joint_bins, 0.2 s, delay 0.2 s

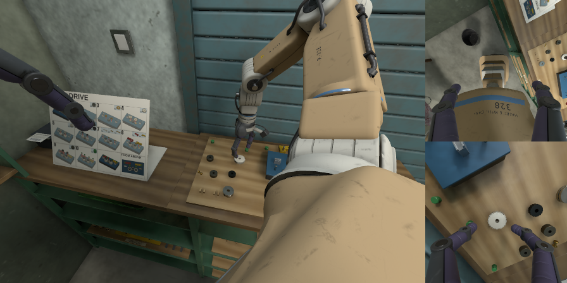R joints -24 127 -20 109 -34 18 39, 268 -551 67, 0 0 -100, 16 99 0, 62, tips 0 -43 146, 0 35 147. L joints 166 -18 -130 64 -2 93 -40, 280 -46 437, 0 0 -100, 0 -100 0, 126, tips 0 75 146, 0 -74 147. Torso joints 514. Base. Head -54 40. Camera 69 -73 543, 44 -62 -65, -81 -58 0

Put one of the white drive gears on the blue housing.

128 128 128 128 128 128 128 93 128 130 128 128 124 127 128 128 128 128 128 128 128 255 128 128 128 128 128 128 128 128 128 128 128 128
